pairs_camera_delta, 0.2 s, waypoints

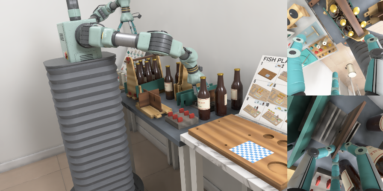R 321 -5 1323, 38 82 42, 45 23 -86, 13, tips 0 -7 145, 15 10 147, -16 10 147. L -103 -427 1664, 11 94 31, 43 24 -87, 142, tips 0 82 147, 71 -41 147, -71 -41 147. Base. Camera 538, -11 -94 -31

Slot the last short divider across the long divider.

R: position x=-1 y=-7 z=-3 grip=-13 thumb thumb_x=+0 thumb_y=+7 thumb_z=-4 index index_x=-5 index_y=-10 index_z=-4 middle middle_x=+3 middle_y=-10 middle_z=-3 | L: position x=+0 y=+0 z=+0 | base forward=+0 left=+0 turn_left=+0.0
